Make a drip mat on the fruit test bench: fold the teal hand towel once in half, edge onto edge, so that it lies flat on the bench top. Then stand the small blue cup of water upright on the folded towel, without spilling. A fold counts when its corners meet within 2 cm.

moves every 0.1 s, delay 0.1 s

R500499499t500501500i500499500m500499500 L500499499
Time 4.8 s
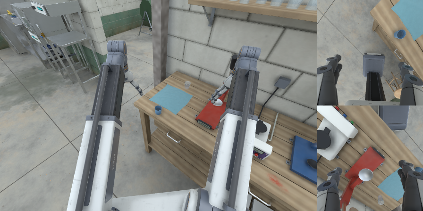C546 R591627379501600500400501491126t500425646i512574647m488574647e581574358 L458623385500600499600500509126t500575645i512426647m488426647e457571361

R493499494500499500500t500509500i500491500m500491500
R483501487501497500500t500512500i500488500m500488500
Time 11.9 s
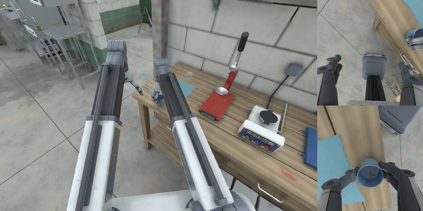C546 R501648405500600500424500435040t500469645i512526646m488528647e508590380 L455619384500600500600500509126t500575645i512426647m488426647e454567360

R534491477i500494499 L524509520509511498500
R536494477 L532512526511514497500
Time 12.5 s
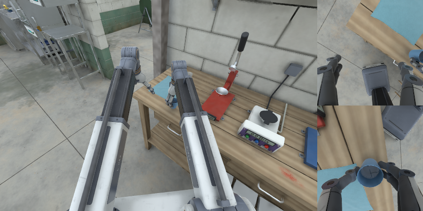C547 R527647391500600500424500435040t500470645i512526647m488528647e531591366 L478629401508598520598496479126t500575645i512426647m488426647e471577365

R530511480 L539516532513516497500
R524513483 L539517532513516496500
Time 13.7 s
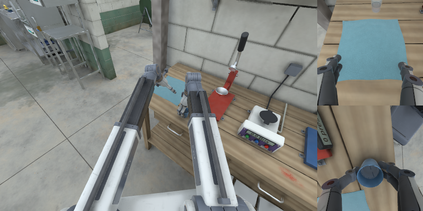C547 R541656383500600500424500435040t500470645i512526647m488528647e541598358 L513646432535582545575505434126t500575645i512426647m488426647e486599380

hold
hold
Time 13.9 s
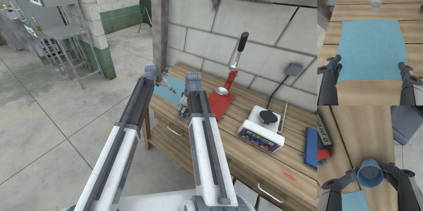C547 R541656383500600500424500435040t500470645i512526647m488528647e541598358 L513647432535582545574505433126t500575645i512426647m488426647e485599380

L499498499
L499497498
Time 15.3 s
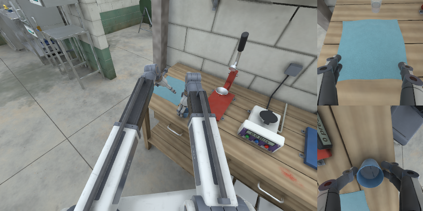C547 R541656383500600500424500435059t500460646i512536647m488537647e541598358 L513646431535582545575505434126t500575645i512426647m488426647e485598379

hold
Rt500498500
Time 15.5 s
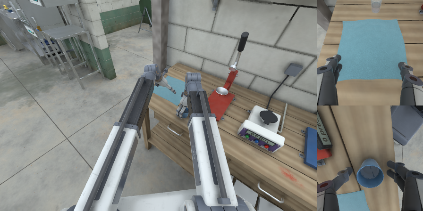C547 R541656383500600500424500435084t500448646i512549647m488549647e541598358 L513646431535582545575505434126t500575645i512426647m488426647e485598379

hold
hold
hold
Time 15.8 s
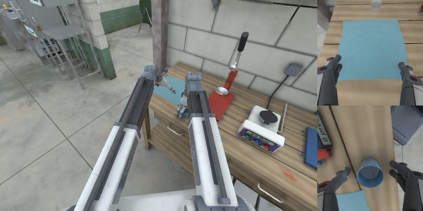C547 R541656383500600500424500435089t500446646i512552647m488553647e541598358 L513646431535582545575505434126t500575645i512426647m488426647e485598379

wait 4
R499499499
hold
hold
hold
R500493499 L502512502
R500487499501500500500 L505525505
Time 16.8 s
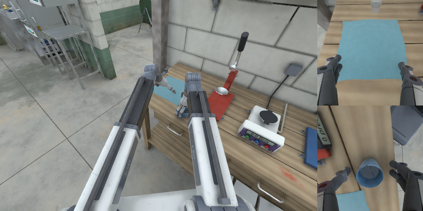C547 R541656383500600500424500435089t500446646i512552647m488553647e541598358 L513646431535582545575505434126t500575645i512426647m488426647e485598379

R499480499502499499500 L506530506
R497476498503499498500 L505526504
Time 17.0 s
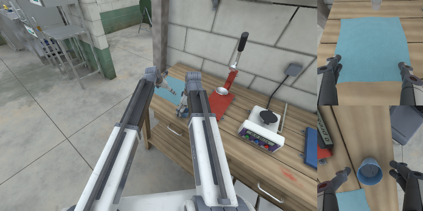C547 R541653383500600501424500435089t500446646i512552647m488553647e540595357 L514653433535582545575505434126t500575645i512426647m488426647e487606381

R492472497506499496500 L503519502
R488472496508499494500 L501513499
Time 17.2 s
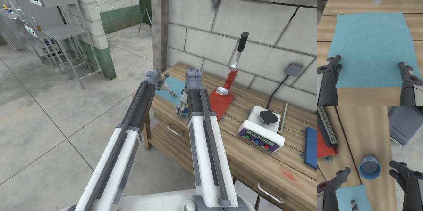C547 R540649383501600502425502434089t500446646i512552647m488553647e540593357 L515658434535582545575505434126t500575645i512426647m488426647e487608382

R484477494510498493500 L496506492
R482485493510498494500 L490504485
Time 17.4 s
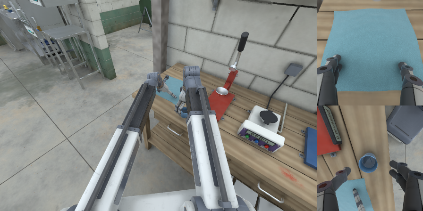C547 R537642382507599510426512434089t500446646i512552647m488553647e533587350 L515660434536582546575504434126t500575645i512426647m488426646e486611381

R480493493510498494500 L484503476
R479497493510498493500 L479503469500501501500
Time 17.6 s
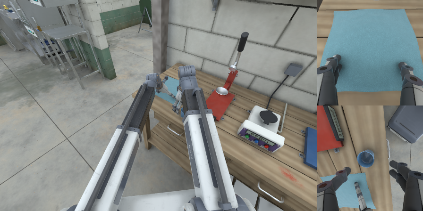C546 R530639381511598517428520434089t500446646i512552647m488553647e524586345 L509659431536581546575504434126t500576645i512426647m488426646e480610377

R479500492510498493500 L476503466500502501500
R479501492510498494500 L476503465
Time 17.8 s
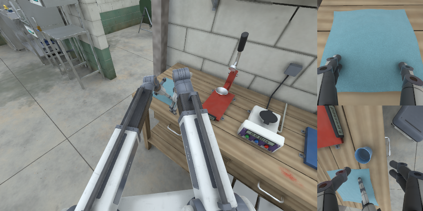C546 R526638380515596523429526434089t500446646i512552647m488553647e521586342 L506659426536581546575504434126t500576645i512426647m488426646e478610374

R483501494509498495500 L477504465
R488500495507499496500 L478504466500501502500t500499501
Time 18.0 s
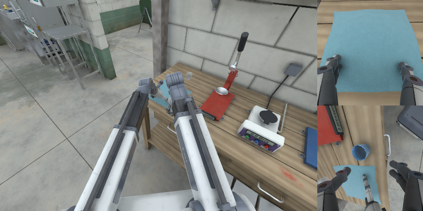C546 R521639378519593532433536436089t500446646i512552647m488553647e514589335 L500659417537581545574504433126t500576645i512426647m488425646e471610363

R494499497 L481504472500502502500m500501501
L486504480t500498501
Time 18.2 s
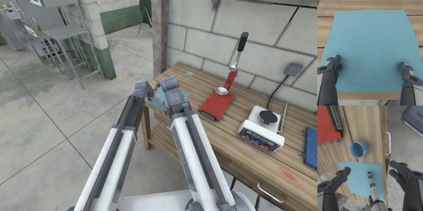C546 R519639378521591536434540437089t500446646i512552647m488553647e513590333 L496659412537581545574504433126t500576645i512426647m488425646e469610360

L492504489
Lm500501500
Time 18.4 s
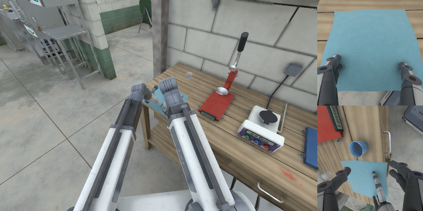C546 R519639378522591536434541437089t500446646i512552647m488553647e513590333 L493659408537581545573504432126t500576646i512426647m488425647e466610355

R500499500500499500500 Lm500502500
hold
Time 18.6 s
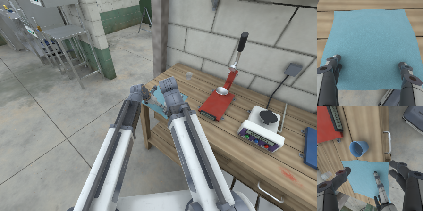C546 R519639378521591536434541437089t500446646i512552647m488553647e513590333 L493659407537581545573504432126t500576645i512426647m488425647e466610355

L499504498
Lt500497501
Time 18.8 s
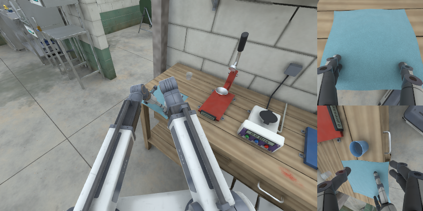C546 R519639378521591536434541437089t500446646i512552647m488553647e513590333 L493659407537581545573504432126t500576645i512426647m488426646e466610355

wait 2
R500500500 Lm500502501
Lt500497501
hold
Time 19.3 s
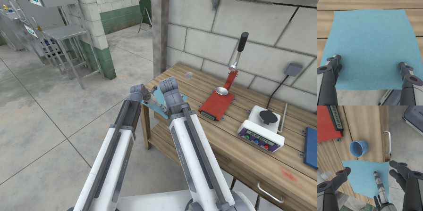C546 R519639378521591536434541437089t500446646i512552647m488553647e513590333 L493659407537581545573504432126t500576645i512426647m488426646e466610355

hold
Rt500511500i500492500m500492500 L499496499t500490501i500509500m500510501
R499500499500501499500t500514500i500489500m500488500 L497488498500500501500t500487500i500512500m500513500
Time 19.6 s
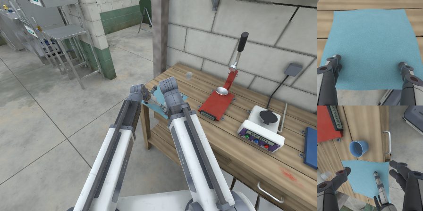C546 R519639378521591536434541437089t500446646i512552647m488553647e513590333 L493659407537581545573504432126t500576645i512426647m488425646e466610355

R495502497501502496500i500489500m500488500 L490481493498496497500t500488500i500511500m500512500
R490506494502502492500i500488500m500488500 L481478488497492493500t500492499i500511499m500510499
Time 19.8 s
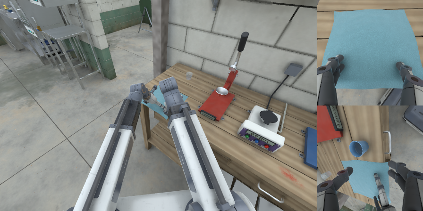C546 R519639378522591536434541437076t500454646i512547647m488547647e512590333 L492657407537582544573504432116t500567646i512434647m488434647e466608355

R487511492504503488500i500488500m500488500 L474482486496488489500t500494500i500511500m500511500
R485514491505503486500t500502500i500488500m500488500 L473487488495486486500t500495500i500511500m500512500
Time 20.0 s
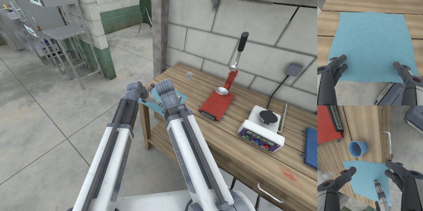C547 R521641377527589537435545439064t500459646i512541647m488540647e512593331 L493654405538581545577499436104t500561646i512440647m488440647e466606352

R485514492505502486500t500509500i500488500m500488500 L475494491495485485500t500494500i500512500m500512500
R486514493506502487500t500512500i500495500m500495500 L477498494496485484500t500493500i500512500m500512500
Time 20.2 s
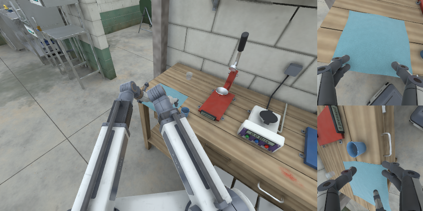C546 R514643375537584540439554442056t500460646i512533647m488533647e502597329 L483650402541579546583488445094t500558646i512447647m488447647e456604349

R487513494507501487500t500512500i500495500m500495500 L479501495497486483500t500492500i500512500m500512500
R487513494507500488500t500507498i500492498m500493498 L480503496498486483500t500492500i500512500m500512500
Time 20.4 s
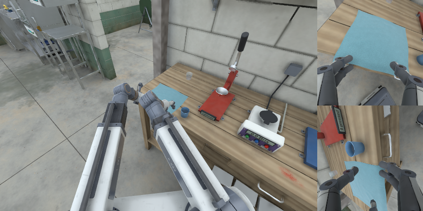C546 R512646374546578542444562445044t500466646i512527647m488527647e496602326 L478650401545575548586477455083t500554646i512454647m488454647e451605346

R488513495507500489500t500503500i500498500m500498500 L482505497499487482500t500491500i500512500m500512500
R489512495508499489500t500501500 L484506498500487482500t500491500i500512500m500512500
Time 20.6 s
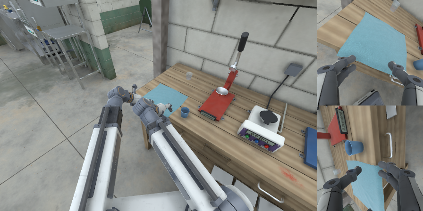C546 R509649373552571547450570449036t500472646i512525647m488525646e491607324 L474650400549570552587465464071t500549646i512461647m488461647e445608343

R490512495508499489500 L485506498500488482500t500491500i500510500m500510500
R491512495508499490500i500501500 L486507498500488482500t500489500i500505500m500505500
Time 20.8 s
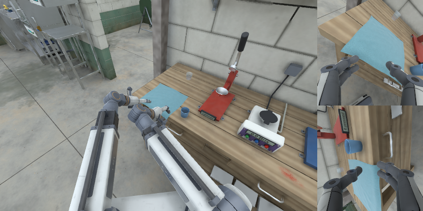C546 R506652372559562552459578454034t500473645i512524647m488524646e484615320 L470652400554561558583451475056t500543646i512470647m488470647e439615339

R492511497509498490500 L487508499500489481500t500488500i500504500m500504500
R492511497509498490500 L488509500500489480500t500488500m500502500
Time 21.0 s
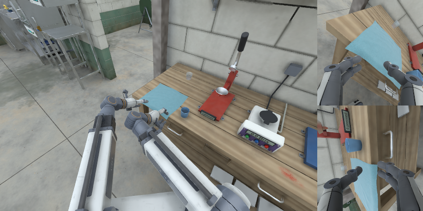C546 R505654371562556555463582457034t500473646i512525647m488525647e483618319 L468653400556556561579443480049t500538646i512473647m488473647e437617338

R493511497509498491500 L489509501500490480500t500489498i500510498m500510498
R493510497509498492500 L489509501500490481500t500497500i500501500m500501500
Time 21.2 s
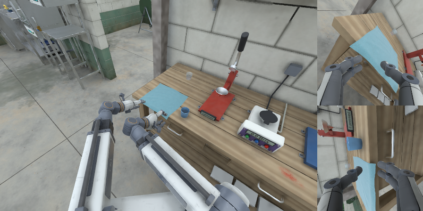C546 R503656371565547560470588462034t500473646i512525647m488525647e480624316 L465655400558547566571431486040t500531646i512474647m488475647e434623335

R494510498510498492500 L491509501500491481500t500499500m500499500
R495510499510498492500 L492509501500491480500
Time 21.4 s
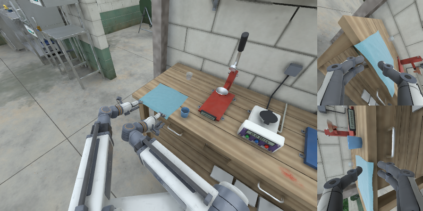C546 R501658371566539564476592468034t500473646i512525647m488525647e478629314 L463657401560539570562422491030t500526645i512479646m488479646e432628334

R496509499510498492500 L493510502501491479500
R496509499510498493500 L494510502501492479500
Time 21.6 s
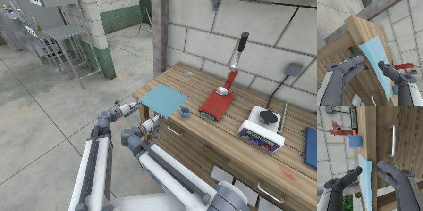C546 R500661371568528568484596477034t500473646i512525647m488525647e476638312 L461659401560528575547412496034t500527645i512476647m488476646e430637332

R497509500510498493500 L495510503500492480500
R498508501510498493500 L496510503500493480500
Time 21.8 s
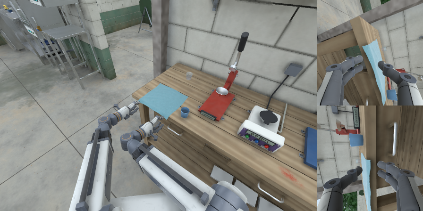C546 R499663371568519571489598484034t500473646i512525647m488525647e475644311 L459661402559518579533406497034t500527645i512476647m488476646e429643331

R499507501510498494500 L498509504500494481500
R500506502509498495500 L499508504500495483500
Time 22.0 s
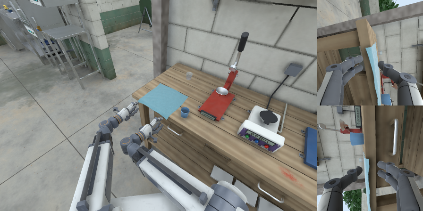C546 R499664371567510573495599491034t500473646i512525647m488525647e474649311 L458664403557510582519402499034t500527645i512476647m488476646e429649331

R501504502507499496500 L501507503500496486500
R501503502505499497500 L501505503500497490500
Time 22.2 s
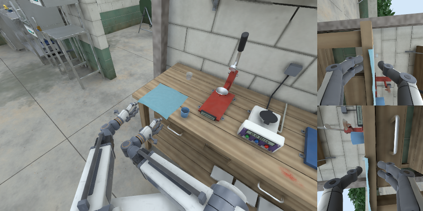C546 R498665371567505574497600496034t500473646i512525647m488525647e474652311 L458665404555505583509400499034t500527645i512476647m488476646e430651331

L501502502500498495500
hold
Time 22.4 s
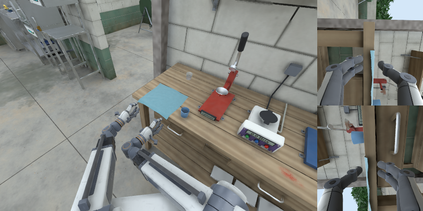C546 R498666372566500575500600500034t500473646i512525647m488525647e474655311 L458666405553500585501400499034t500527645i512476647m488476646e431655331

hold
hold
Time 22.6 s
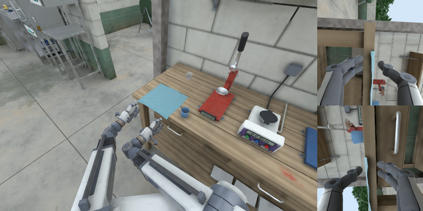C546 R498666372566500575500600500034t500473646i512525647m488525647e475655311 L458666405553500585500400500034t500527645i512476647m488476646e431655331

hold
L501499499
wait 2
L501499500
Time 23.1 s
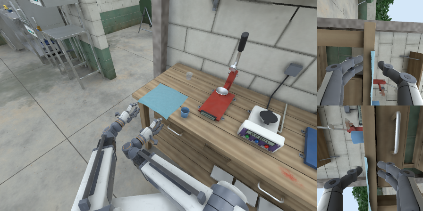C546 R498666372566500575500600500034t500473646i512525647m488525647e475655311 L459666405553500585500400500034t500527645i512476647m488476646e431655331

hold
hold
R506491507 L505493507
